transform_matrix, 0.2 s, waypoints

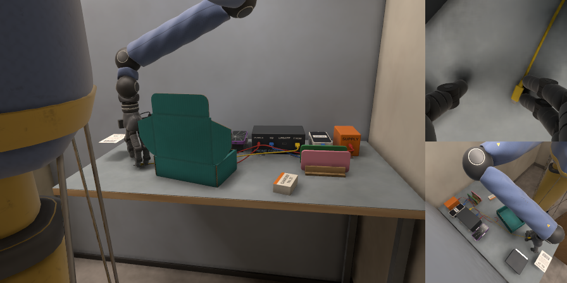R 573 -306 26, 1 0 -100, -97 -25 -1, 79, tips 0 -54 177, 15 48 178, -15 47 178. Base. Camera -478 -249 400, 90 -31 -31, -34 -94 -5
matrix: 0.250 -0.968 0.009 0.573 -0.968 -0.250 0.004 -0.306 -0.002 -0.010 -1.000 0.026; gripper: 0.079; thumb: 0.000 -0.054 0.177; index: 0.015 0.048 0.178; middle: -0.015 0.047 0.178
base: 0.000 0.000 0.000

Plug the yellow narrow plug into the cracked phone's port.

matrix: 0.250 -0.968 0.012 0.575 -0.968 -0.250 0.006 -0.305 -0.003 -0.013 -1.000 0.025; gripper: 0.077; thumb: 0.000 -0.051 0.177; index: 0.015 0.050 0.178; middle: -0.015 0.051 0.178
